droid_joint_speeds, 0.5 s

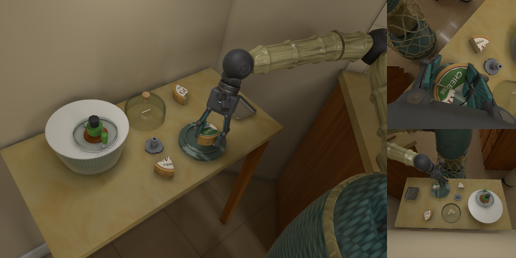R joints 109 38 80 120 123 66 -49, 544 35 925, -24 36 -90, 83 56 1, 55. Torso joints 487. Camera 75 480 1621, 53 -43 -73, -50 -86 14

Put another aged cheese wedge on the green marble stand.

[-0.01, 0.04, 0.00, 0.01, 0.00, 0.01, -0.05, 0.55, 0.000]
